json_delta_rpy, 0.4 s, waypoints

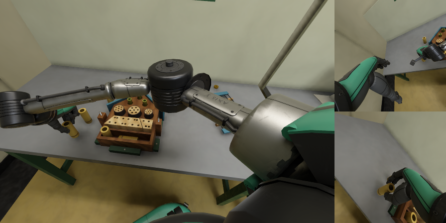R 530 131 90, 0 -1 -100, 97 -25 0, 24, tips 15 28 124, 24 67 126, 6 67 125, -10 41 59, -22 40 53. L 410 330 397, 0 0 -100, -99 16 0, 96, tips 15 12 123, 21 -106 124, 4 -106 125, -13 -107 122, -28 -104 102. Base. Head -28 43. Camera 115 -39 504, 58 -34 -74, -46 -88 4

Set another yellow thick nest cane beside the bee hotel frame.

{"right": {"position": {"x": -0.3, "y": -0.3, "z": -14.1}, "rotation": {"roll": 0.1, "pitch": -0.2, "yaw": 0.0}, "grip": 0.09, "thumb": {"thumb_x": 0.8, "thumb_y": 5.7, "thumb_z": -1.2}, "index": {"index_x": -1.0, "index_y": -3.0, "index_z": -1.0}, "middle": {"middle_x": 0.0, "middle_y": -2.0, "middle_z": -0.7}, "ring": {"ring_x": 0.0, "ring_y": 0.0, "ring_z": 1.0}, "little": {"little_x": 1.0, "little_y": 0.0, "little_z": 1.0}}, "left": {"position": {"x": -0.4, "y": 0.7, "z": -0.1}}, "base": {"forward": 0.0, "left": -0.1, "turn_left": 0.0}}
